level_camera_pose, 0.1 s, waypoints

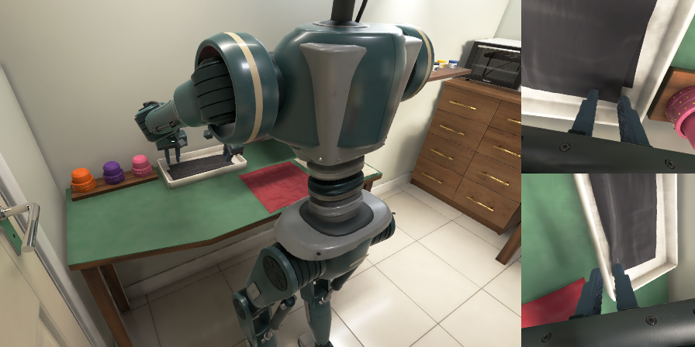R -113 539 934, -22 89 39, -44 -45 77, 16. L -336 588 982, -10 98 14, -89 -3 -45, 26. Base. Camera 1374, 1 55 84, 100 -2 0
R472635484478589539456455577016 L416647495490598514411497455026 B500500500

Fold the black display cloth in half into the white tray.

R472635484477589539456454577016 L416648496491599514414499449026 B500500501
